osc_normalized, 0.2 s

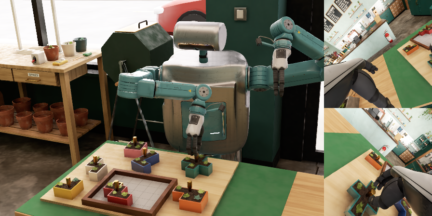R 436 4 102, 0 -1 -100, 97 -26 0, 28, tips 15 25 124, 24 68 125, 7 68 125. L 383 299 344, 1 0 -100, -100 -1 -1, 96, tips 15 12 123, 21 -106 124, 4 -106 125. Base. Camera 1916 227 861, -91 -21 -36, -21 98 -6

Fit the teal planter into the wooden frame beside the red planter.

[0.001, 0.001, -0.101, 0.014, 0.014, -0.001, 0.40, 0.000, 0.000, 0.000, 0.000, 0.000, 0.000, 0.000, 0.000, 0.000, 0.000, 0.000, 0.000, 0.000, 0.000, 0.000, -1.00, 0.000, 0.000, 0.000, 0.000, 0.000, 0.000, 0.000, 0.000, 0.000, 0.000, 0.000, 0.000]
